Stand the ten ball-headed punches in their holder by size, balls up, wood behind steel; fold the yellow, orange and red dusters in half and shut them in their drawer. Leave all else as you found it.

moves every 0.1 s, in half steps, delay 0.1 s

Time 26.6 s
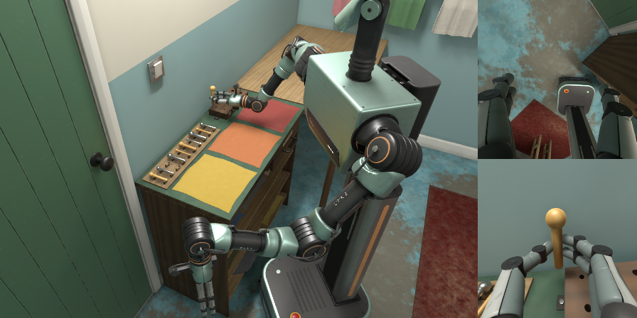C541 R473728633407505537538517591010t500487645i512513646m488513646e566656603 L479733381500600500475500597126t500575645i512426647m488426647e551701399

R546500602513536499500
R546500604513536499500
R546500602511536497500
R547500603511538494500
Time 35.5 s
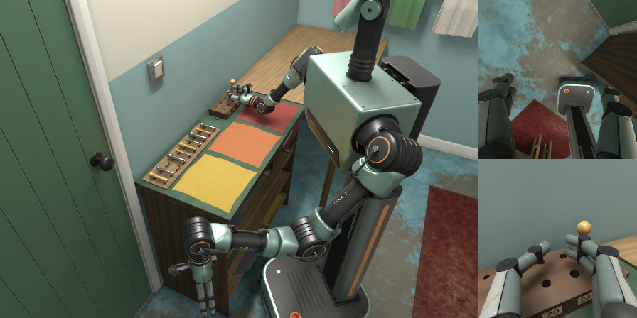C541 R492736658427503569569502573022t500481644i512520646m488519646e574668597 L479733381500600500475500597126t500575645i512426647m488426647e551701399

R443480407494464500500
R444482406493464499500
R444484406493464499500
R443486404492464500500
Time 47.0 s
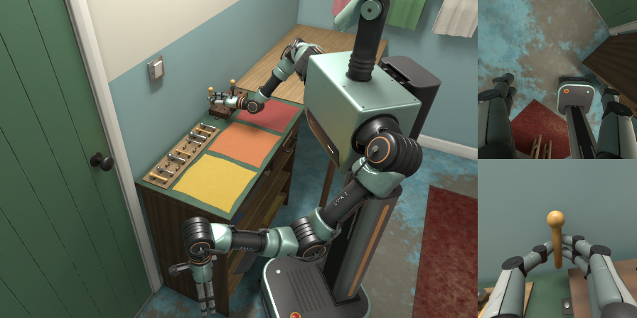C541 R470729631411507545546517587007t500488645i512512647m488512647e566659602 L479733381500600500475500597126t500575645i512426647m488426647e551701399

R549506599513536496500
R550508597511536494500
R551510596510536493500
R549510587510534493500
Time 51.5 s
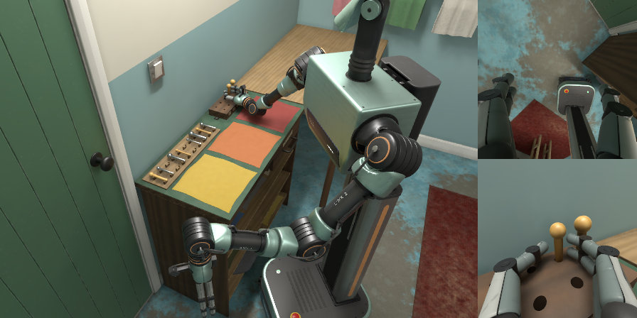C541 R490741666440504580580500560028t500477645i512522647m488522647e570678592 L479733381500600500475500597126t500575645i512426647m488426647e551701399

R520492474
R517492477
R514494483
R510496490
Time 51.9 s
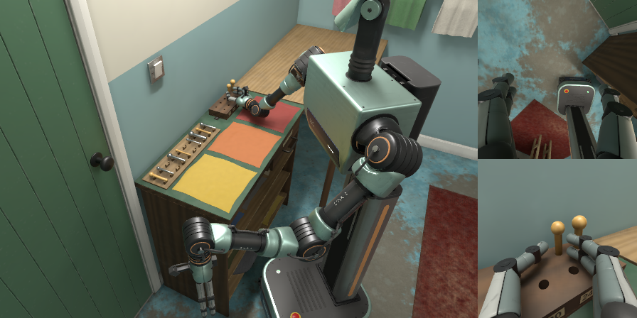C541 R494740662440504580580500560028t500477645i512522647m488522647e573675594 L479733381500600500475500597126t500575645i512426647m488426647e551701399

hold
hold
hold
R494494489500494500500t500501500i500498499m500497499
R486490475499488501500t500506498i500494498m500493498
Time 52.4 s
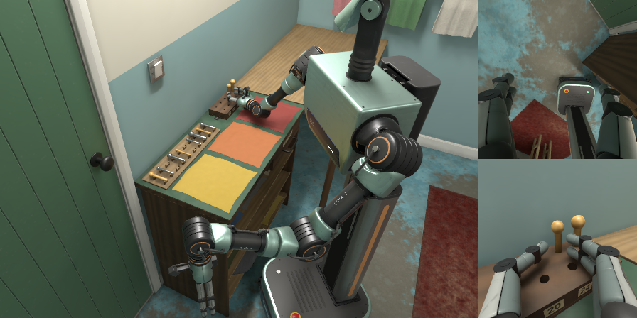C541 R495740661440504580580500560028t500477645i512522647m488522647e574674594 L479733381500600500475500597126t500575645i512426647m488426647e551701399

R474488461497482500500t500501500i500498499m500497499
R467486448496478499500t500506498i500494498m500494498
R456482434496470499500t500498501i500502501m500502501
R449480421494464500500m500503501
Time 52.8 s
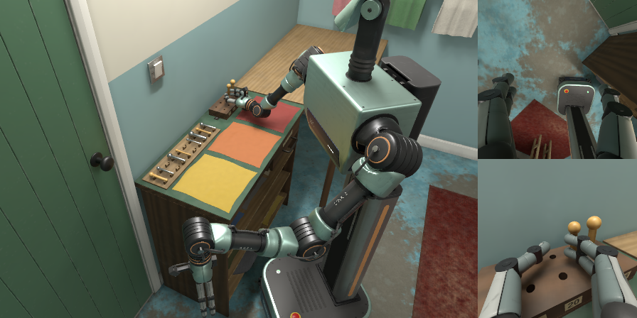C541 R489738653431505572572501569020t500481644i512518645m488517645e574671596 L479733381500600500475500597126t500575645i512426647m488426647e551701399

R444480414493460499500
R444482411491460497500t500499501
R444482408491460497500
R449484410490462499500
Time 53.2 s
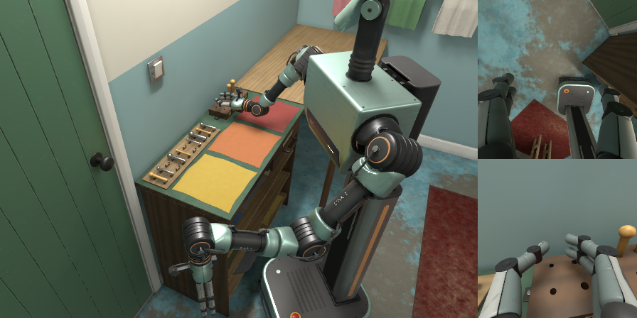C541 R477735636415509551552504585024t500479645i512520646m488519646e571664600 L479733381500600500475500597126t500575645i512426647m488426647e551701399

R446484407489462497500
R447486408490464496500
R447486406490464493500
R450488406489464492500
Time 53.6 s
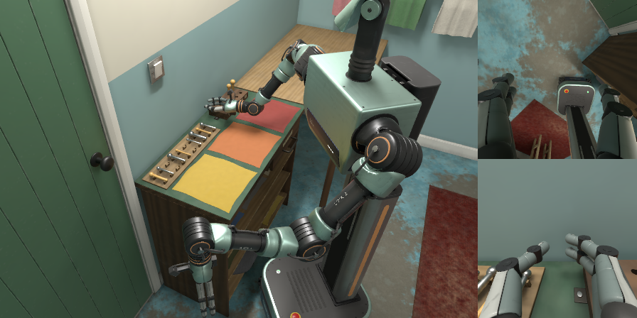C541 R465733617405514527528510595024t500479646i512520647m488520646e566659602 L479733381500600500475500597126t500575645i512426647m488426647e551701399

R451488404487464490500
R453490403489466489500
R456492403489468486500
R456492403487470485500
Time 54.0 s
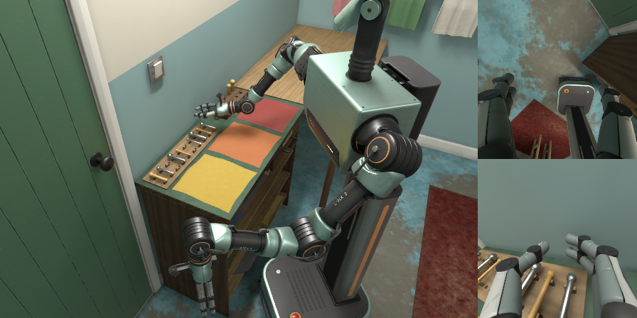C541 R454731597402522501505517598024t500479646i512520647m488520646e560656602 L479733381500600500475500597126t500575645i512426647m488426647e551701399

R456492400487470479500
R456494400487472476500
R454494401490478473500
R458494405491482472500
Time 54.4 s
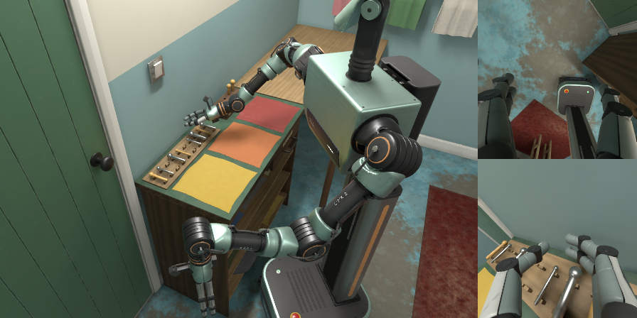C541 R444731577408534479488526596024t500479646i512520647m488520646e557658601 L479733381500600500475500597126t500575645i512426647m488426647e551701399

R476492428494486477500
R491494460497492486500
R498496482501498493500
R497494489501502496500
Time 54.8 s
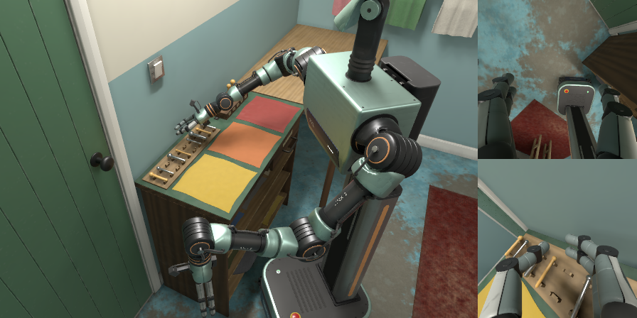C541 R438731563417546469484533593024t500479646i512520647m488520646e555666598 L479733381500600500475500597126t500575645i512426647m488426647e551701399

R496494487501502496500
R497494483500502494500
R497496483500500494500
R497496483500500494500
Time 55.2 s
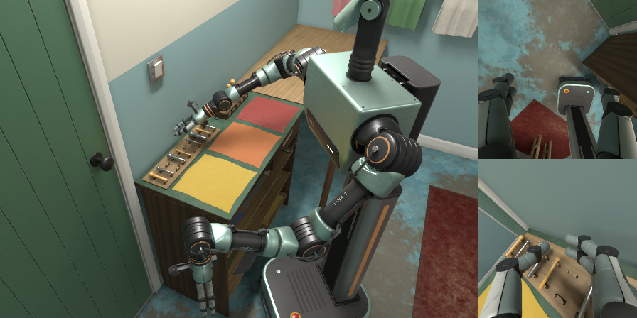C541 R436731560418549469485534593024t500479646i512520647m488520646e554669597 L479733381500600500475500597126t500575645i512426647m488426647e551701399

R497496483500498494500
R497496483500498494500
R498496484500498494500
R494496475500500489500
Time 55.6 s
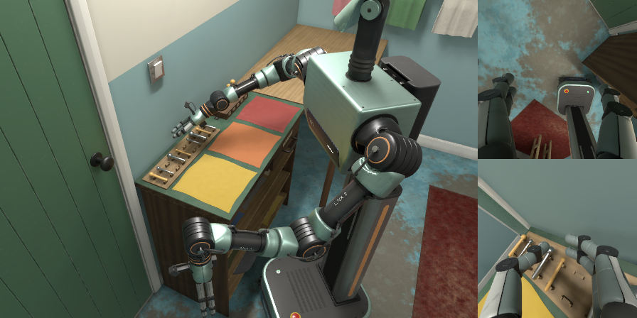C541 R435731557421552468486534593024t500479646i512520647m488520646e554672595 L479733381500600500475500597126t500575645i512426647m488426647e551701399

R484494453500502480500
R476494434503504472500
R476494425503506466500
R478496428504510465500
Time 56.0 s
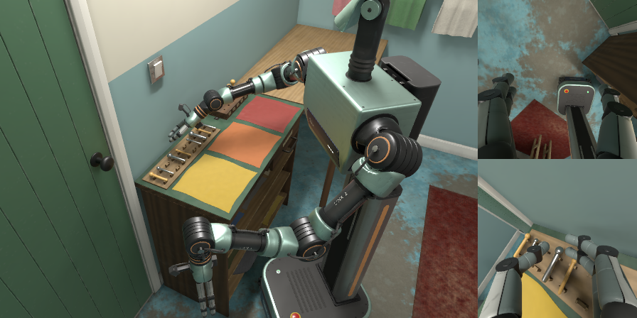C541 R432731549428562469491536593024t500479646i512520647m488520646e550681589 L479733381500600500475500597126t500575645i512426647m488426647e551701399

R483498432505512463500
R484502434508512463500
R487506436508514463500
R487510439508516463500
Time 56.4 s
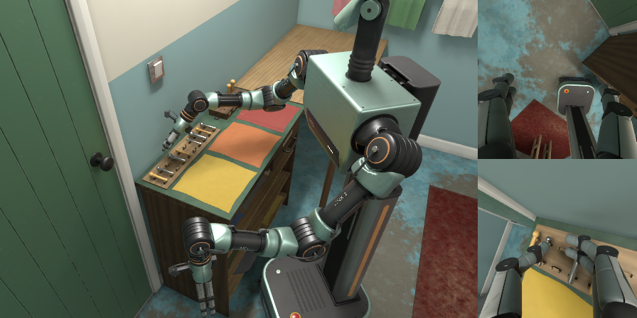C541 R427731535444579476507533594024t500479646i512520647m488520646e537696569 L479733381500600500475500597126t500575645i512426647m488426647e551701399

R490510445508516463500
R491512446510514465500
R491514449510514465500
R490518451510516465500
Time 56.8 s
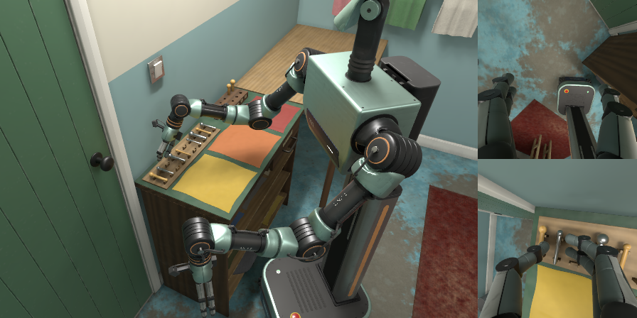C541 R425734523464592485524524594024t500479646i512520647m488520646e522699546 L479733381500600500475500597126t500575645i512426647m488426647e551701399

R490518451511516466500
R491518455513514467500
R493516462511512472500
R496512470508510477500
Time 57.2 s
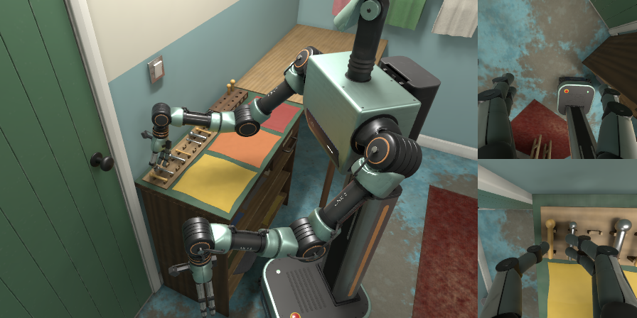C541 R423739514486599495538510592024t500479646i512520647m488520646e509692529 L479733381500600500475500597126t500575645i512426647m488426647e551702399

R501508479507508484500
R503504489504506490500
R504500496
hold
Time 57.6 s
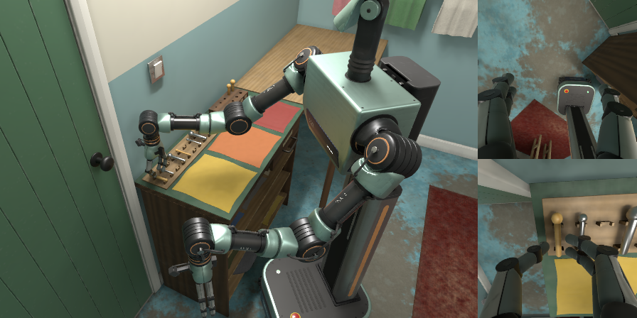C541 R422741509499600500544501590024t500479646i512520647m488520646e502684521 L479733381500600500475500597126t500575645i512426647m488426647e552702399

R503498500500500500500
R503498500
hold
hold
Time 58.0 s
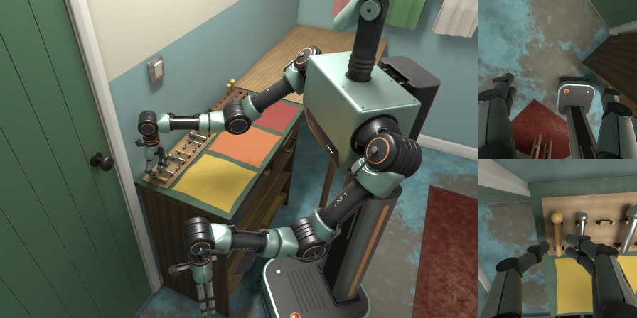C541 R422741509500600500545500589024t500479646i512520647m488520646e501684521 L479733381500600500475500597126t500575645i512426647m488426647e552702399

hold
R503498503
hold
R504498501
hold
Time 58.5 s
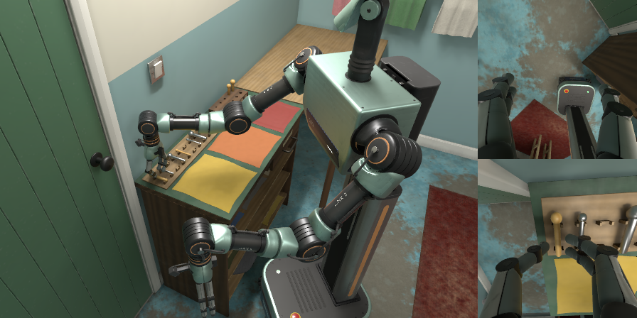C541 R422741509500600500545500589024t500479646i512520647m488520646e502684521 L479733381500600500475500597126t500575645i512426647m488426647e552702399

hold
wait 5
R503502500
R503508500
R503516500
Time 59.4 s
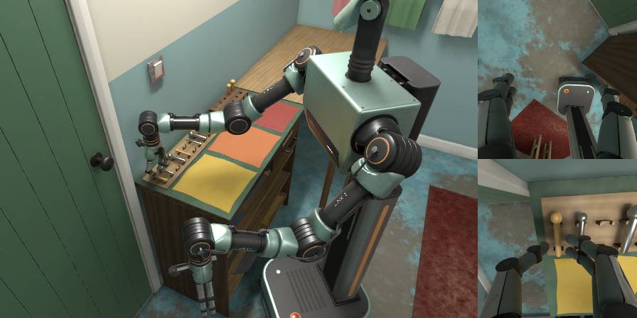C541 R423742509500600500545500589024t500479646i512520647m488520646e502684521 L479733381500600500475500597126t500575645i512426647m488426647e552702399

R503518500
R503520500
R503520500
R503516500
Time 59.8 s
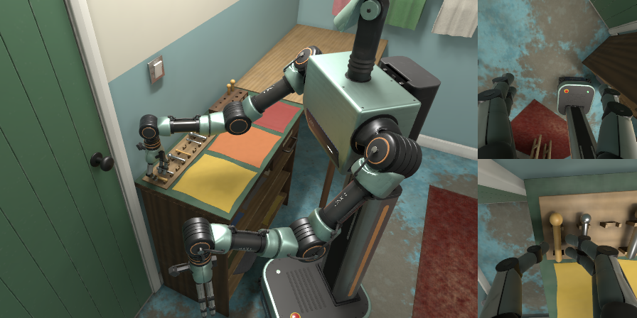C541 R423746509500600500545500589024t500479646i512520647m488520646e502684521 L479733381500600500475500597126t500575645i512426647m488426647e552702399

R503510500
R503506500
hold
hold
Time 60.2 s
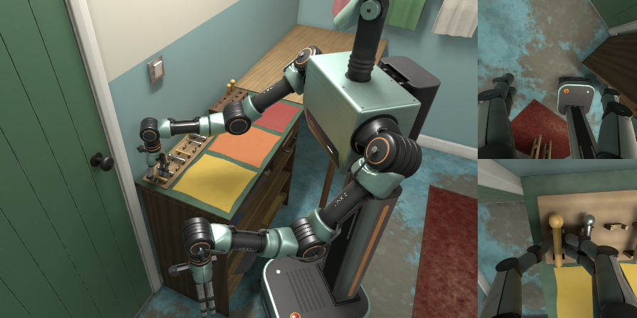C541 R423749509500600500545500589024t500479646i512520647m488520646e502684521 L479733381500600500475500597126t500575645i512426647m488426647e552702399

Rt500504500i500496500m500496500
Rt500505500i500495500
Rt500505500i500495500m500495500
Rt500505500i500495500m500495500
Rt500505500i500495500m500495500
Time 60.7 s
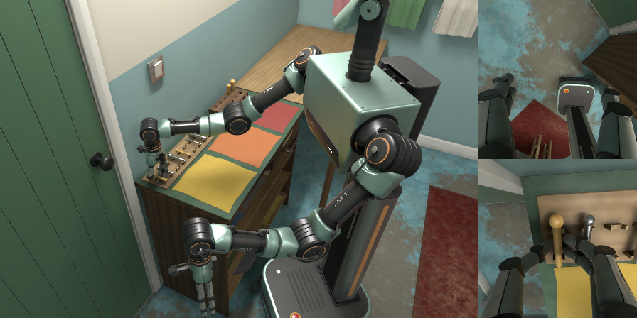C541 R423749509500600500545500589015t500483646i512516647m488516646e502684521 L479733381500600500475500597126t500575645i512426647m488426647e552702399

Rt500505500i500495500m500495500
Rt500503500i500499500m500500499
Rt500507497i500494498m500494498
Rt500515492i500488494m500488495
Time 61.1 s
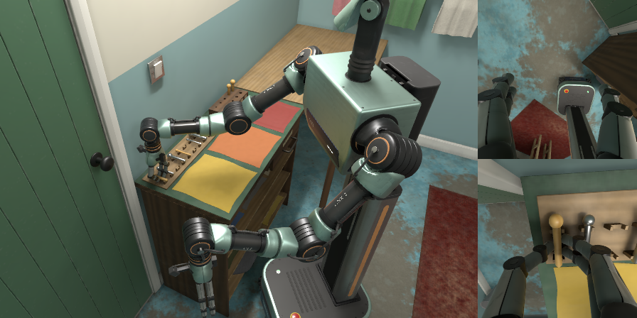C541 R423749509500600500545500589009t500487646i512513647m488513647e502684521 L479733381500600500475500597126t500575645i512426647m488426647e552702399

Rt500520489i500483492m500483493
hold
hold
R504490501
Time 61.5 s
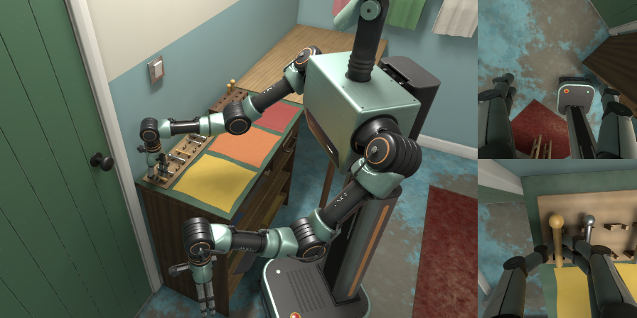C541 R423749509500600500545500589005t500489645i512512646m488512646e502684521 L479733381500600500475500597126t500575645i512426647m488426647e552702399

R504482501
R503474500
R501468501
R503466508496498507500
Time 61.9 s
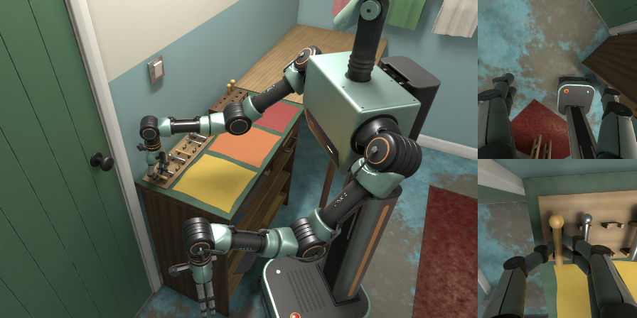C541 R423746509500600500545500589005t500489645i512512646m488512646e502685521 L479733381500600500475500597126t500575645i512426647m488426647e552702399

R504466518492494517500
R511472531486490526500
R516472538483488531500
R517476539485488533500
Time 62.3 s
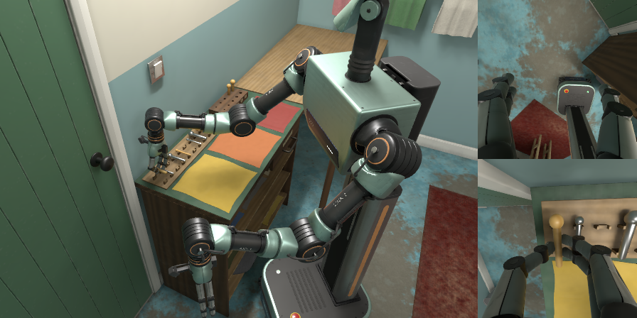C541 R423740512489599494541509591005t500489645i512512646m488512646e508691527 L479733381500600500475500597126t500575645i512426647m488426647e552702399

R517478539485486535500
R516480541485486535500
R517482542486488534500
R519482547486488534500
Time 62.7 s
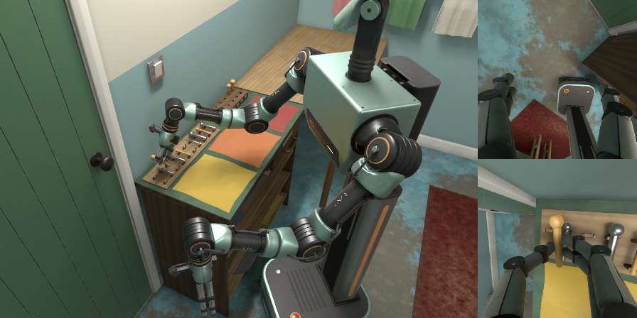C541 R426735520467593482528527592005t500490644i512512646m488512646e521699544 L479733381500600500475500597126t500575645i512426647m488426647e551702399

R520484548487488535500
R522486552489488537500
R523490554489488537500
R524492558489490537500
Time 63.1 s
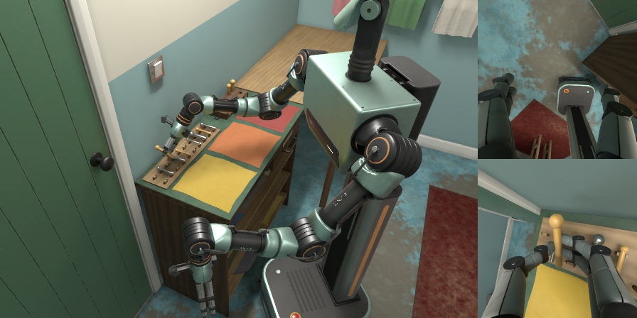C541 R429732529447580472512540591005t500490644i512512646m488512646e536697566 L479733381500600500475500597126t500575645i512426647m488426647e551701399

R526492559490492538500
R527494563493494538500
R530494566493496538500
R530494572496502535500t500518491m500483492
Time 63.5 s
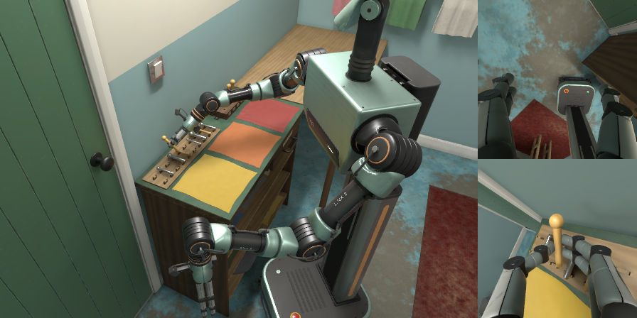C541 R434731542430562464495546589005t500490644i512512646m488512646e550684587 L479733381500600500475500597126t500575645i512426647m488426647e551701399

R532494571499504535500
R524492549499504527500
R516494535500506517500
R511496528501506513500
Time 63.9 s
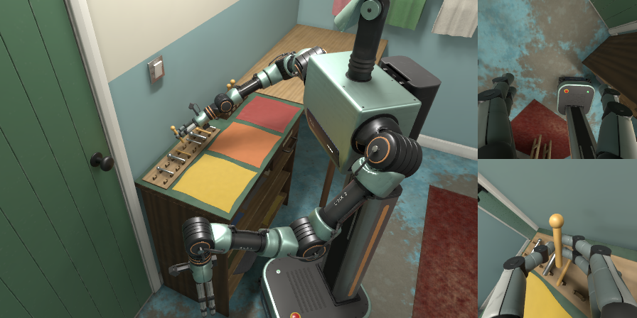C541 R439730555418545464486545588005t500490644i512512646m488512646e556669597 L479733381500600500475500597126t500575645i512426647m488426647e551701399

R513496527503506511500
R513496524503508508500
R514496523503508508500
R514496523501506510500
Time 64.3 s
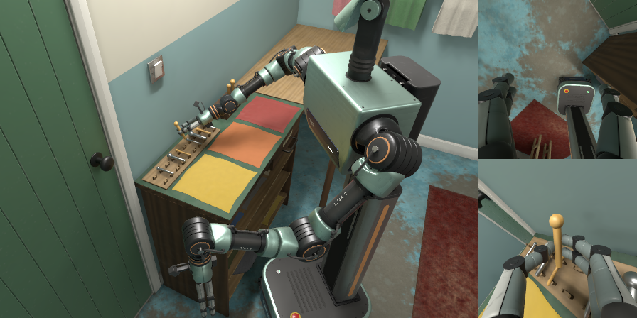C541 R441729561413539468486543589005t500490644i512512646m488512646e557665599 L479733381500600500475500597126t500575645i512426647m488426647e551701399

R521496544504510516500
R532496571507518521500
R540496590510526524500
R543496596513530524500
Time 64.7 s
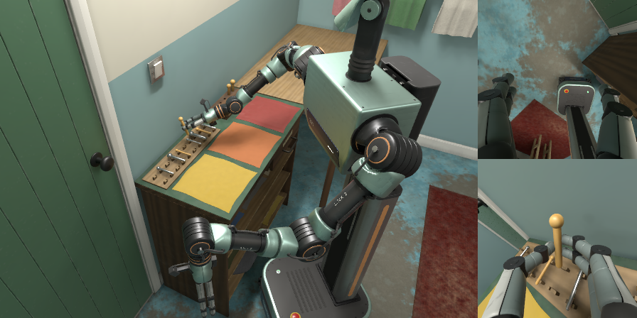C541 R445729570408530477490538592005t500490644i512512646m488512646e558660601 L479733381500600500475500597126t500575645i512426647m488426647e551701399

R543496596514534520500
R540496593516534515500
R542496595516536513500
R542496595514536511500
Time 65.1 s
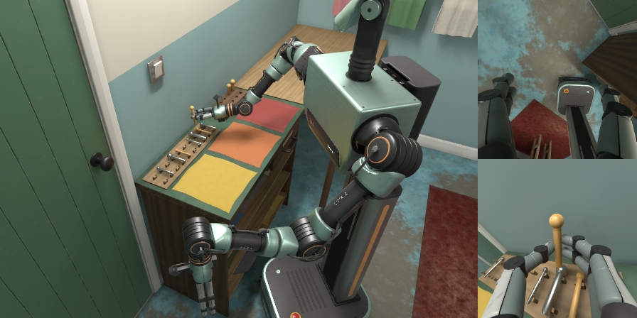C541 R452729588402520497503530595005t500490644i512512646m488512646e561657602 L479733381500600500475500597126t500575645i512426647m488426647e551701399

R543498596516538510500
R543500593516538507500
R543500593514538506500
R542502592514536503500
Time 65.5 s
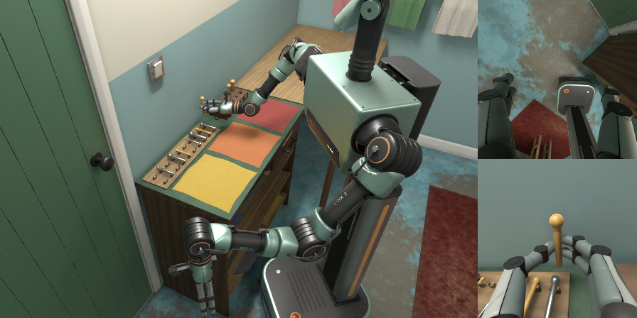C541 R462729611404511528529519594005t500490644i512512646m488512646e565658602 L479733381500600500475500597126t500575645i512426647m488426647e551701399

R543504593513538501500
R544506592513538499500i500483492
R544506592513538499500
R547508594511540497500
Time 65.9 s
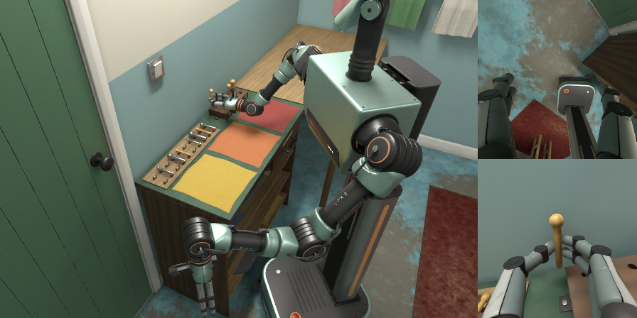C541 R471730631415507552552511585005t500490644i512512646m488512646e568662601 L479733381500600500475500597126t500575645i512426647m488426647e551701399

R547508592510540496500
R546510587510538496500
R537512570507530496500
R526516545506520497500
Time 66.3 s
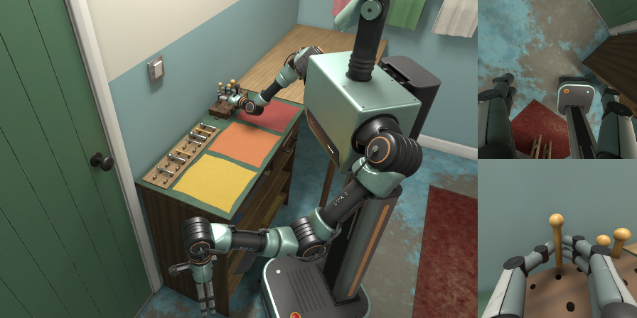C541 R480732648430505571571504570005t500490644i512512646m488512646e570668598 L479733381500600500475500597126t500575645i512426647m488426647e551701399

R514516523503512497500
R507514507
R503508500
hold
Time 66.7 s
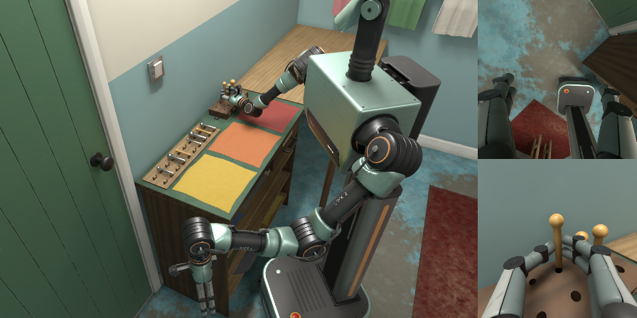C541 R485736657440504580580500560005t500490644i512512646m488512646e570674595 L479733381500600500475500597126t500575645i512426647m488426647e551701399

hold
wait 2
Rt500517492
R500496497
hold
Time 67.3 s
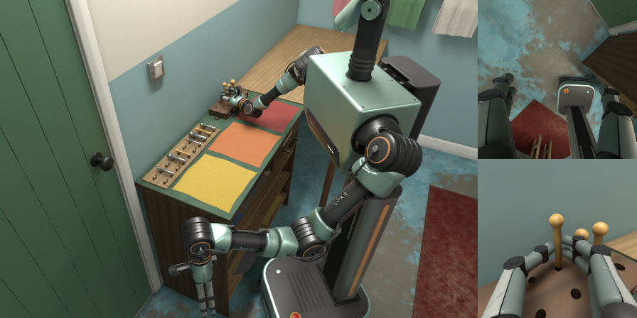C541 R485737657440504580580500560005t500489645i512512646m488512646e570675594 L479733381500600500475500597126t500575645i512426647m488426647e551701399

hold
R503496497
hold
hold
R501496499
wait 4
R501500499
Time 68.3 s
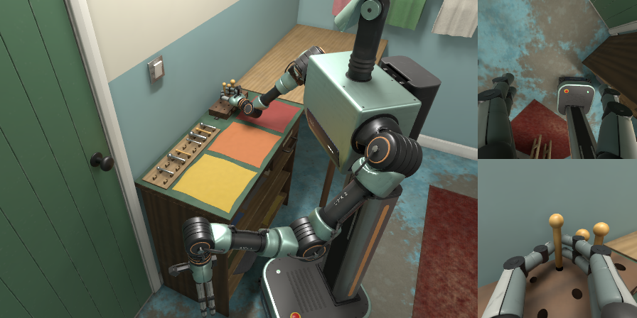C541 R484737657440504580580500560005t500489645i512512646m488512646e570674594 L479733381500600500475500597126t500575645i512426647m488426647e551701399

R501502499
R503504500
R503506500
R503510500
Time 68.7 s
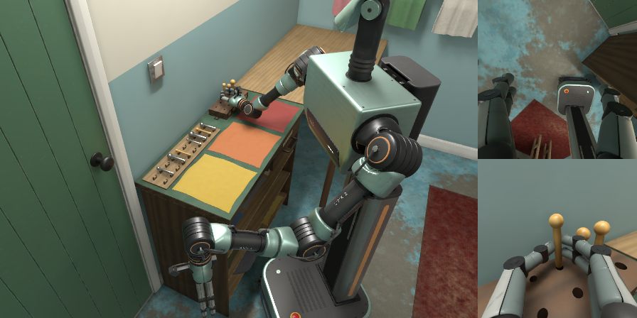C541 R484737657440504580580500560005t500489645i512512646m488512646e570676594 L479733381500600500475500597126t500575645i512426647m488426647e551701399

R501510499
R501508499
R501506499
R504506499
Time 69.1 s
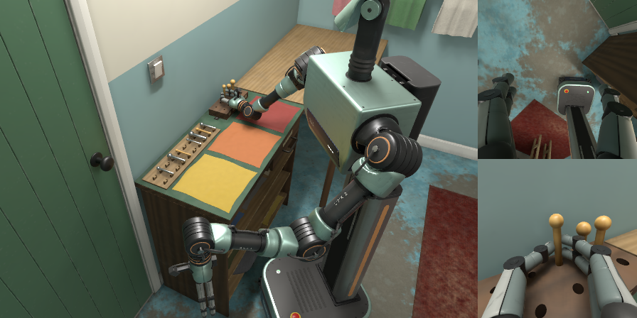C541 R484740657440504580580500560005t500489645i512512646m488512646e570679592 L479733381500600500475500597126t500575645i512426647m488426647e551701399

R504504499
hold
R501498499
hold
hold
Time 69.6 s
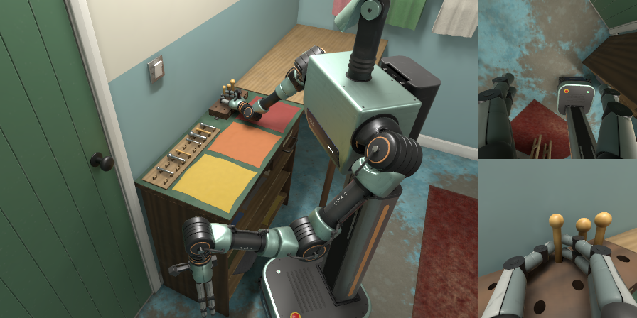C541 R484741657440504580580500560005t500489645i512512646m488512646e570680591 L479733381500600500475500597126t500575645i512426647m488426647e551701399

Rt500513494i500487494m500487494
Rt500505498i500495498m500495498
Rt500499500i500501500m500501500
Rt500498500i500502500m500502500
Rt500497500i500503500m500503500
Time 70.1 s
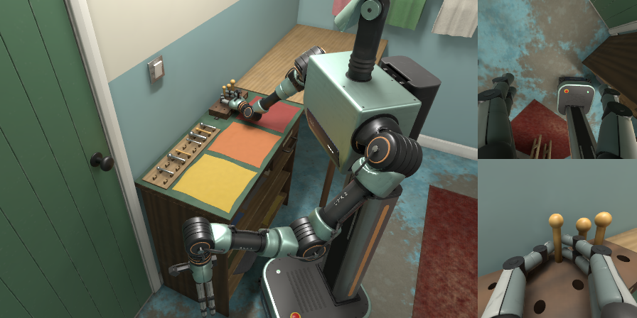C541 R484741657440504580580500560008t500488645i512513646m488513646e570680591 L479733381500600500475500597126t500575645i512426647m488426647e551701399

Rt500496500i500504500m500504500
Rt500492500i500507500m500507500
Rm500505500
hold
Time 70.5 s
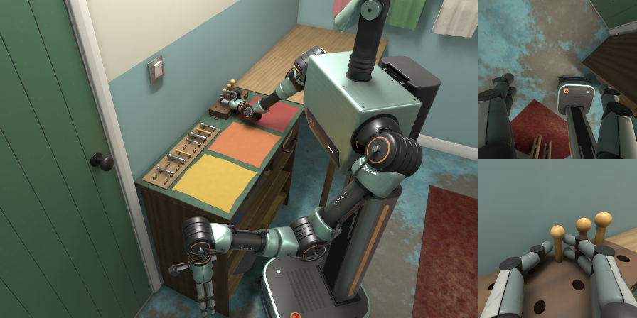C541 R484741657440504580580500560017t500483645i512517646m488517646e570680591 L479733381500600500475500597126t500575645i512426647m488426647e551701399

hold
Rm500501500
R506496494
R510494490
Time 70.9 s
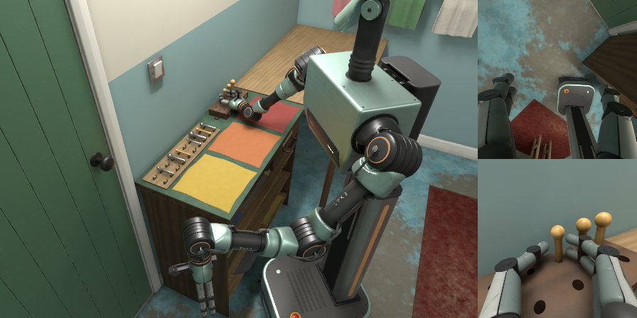C541 R484741657440504580580500560025t500478645i512521646m488520646e570680591 L479733381500600500475500597126t500575645i512426647m488426647e551701399

R514494483
R517494480
R520492477
R520492477
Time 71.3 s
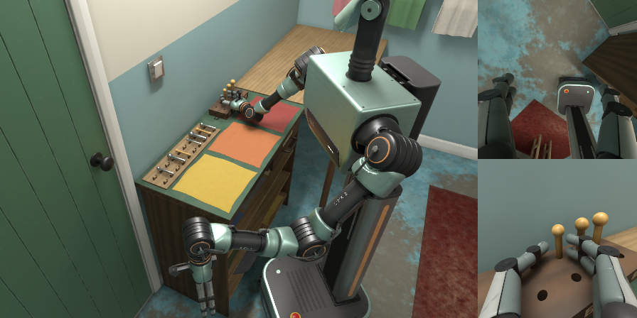C541 R486741654440504580580500560026t500478645i512521646m488521646e572678592 L479733381500600500475500597126t500575645i512426647m488426647e551701399

R517494480
R513496484
hold
hold
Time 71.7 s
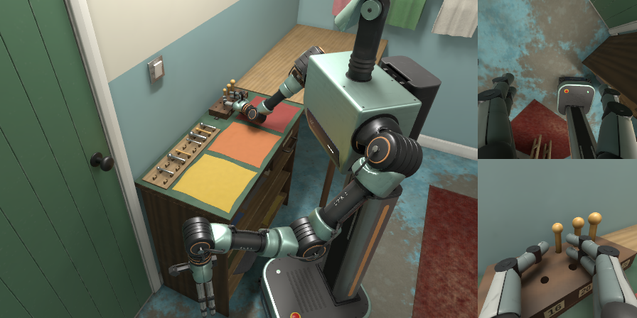C541 R489740650440504580580500560026t500478645i512521646m488521646e574676593 L479733381500600500475500597126t500575645i512426647m488426647e551701399

hold
R496494487499494501500t500502500i500498500m500499500
R487490476499488501500t500508497i500493498m500494498
R477486461497482500500t500503499i500497499m500497499
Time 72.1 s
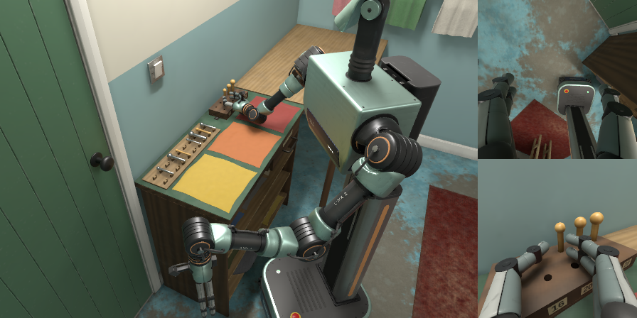C541 R488740648438504578578501562024t500479645i512520646m488520646e574676593 L479733381500600500475500597126t500575645i512426647m488426647e551701399

R470484448496476501500t500509497i500493498m500492498
R459480431493468501500t500500501i500500501m500500501
R453480420492462500500t500496502i500503501m500503501
R449478413490460499500m500504502
